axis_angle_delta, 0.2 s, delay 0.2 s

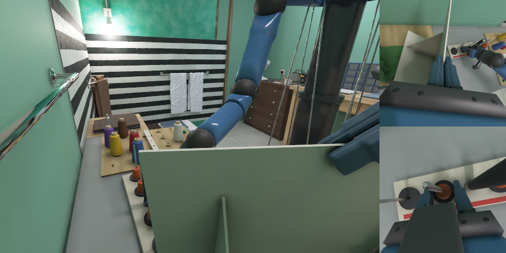R 697 -208 46, 56 -25 -79, -41 -91 1, 44. L 711 133 353, 41 -60 -69, -70 -69 18, 7. Base. Camera 937 132 443, -70 -62 -36, -67 74 2

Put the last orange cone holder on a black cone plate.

right position: -6.6 -1.4 3.2; rotation: 0.01 -0.08 -1.00 6.1
left position: -0.1 0.0 0.1; gripper: 0.0
base: 0.0 0.0 0.0
